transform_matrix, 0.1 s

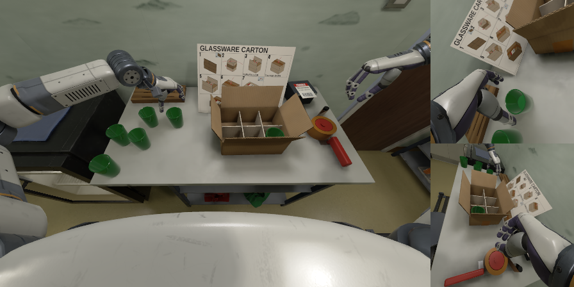R 498 -458 247, -21 12 -97, 51 86 0, 10, tips 15 34 124, 21 59 125, 4 59 125, -12 60 122, -28 62 109. L 592 183 136, 8 8 -99, -74 68 0, 92, tips 15 7 124, 24 -100 125, 6 -100 125, -10 -40 66, -22 -39 59. Base. Head 0 57. Camera 120 0 555, 54 0 -84, 0 -100 0
right matrix: -0.833 0.513 -0.207 0.498 0.498 0.858 0.124 -0.458 0.241 0.001 -0.970 0.247; gripper: 0.010; thumb: 0.015 0.034 0.124; index: 0.021 0.059 0.125; middle: 0.004 0.059 0.125; ring: -0.012 0.060 0.122; little: -0.028 0.062 0.109
left matrix: -0.671 -0.737 0.082 0.592 -0.732 0.676 0.084 0.183 -0.118 -0.004 -0.993 0.136; gripper: 0.092; thumb: 0.015 0.007 0.124; index: 0.024 -0.100 0.125; middle: 0.006 -0.100 0.125; ring: -0.010 -0.040 0.066; little: -0.022 -0.039 0.059
base: 0.000 0.000 0.000
head: 0.000 1.000

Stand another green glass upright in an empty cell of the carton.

right matrix: -0.833 0.513 -0.207 0.498 0.498 0.859 0.124 -0.458 0.241 0.000 -0.970 0.247; middle: 0.004 0.060 0.125
left matrix: -0.671 -0.737 0.084 0.593 -0.732 0.676 0.084 0.187 -0.119 -0.005 -0.993 0.133; middle: 0.006 -0.101 0.125
head: 0.001 1.000
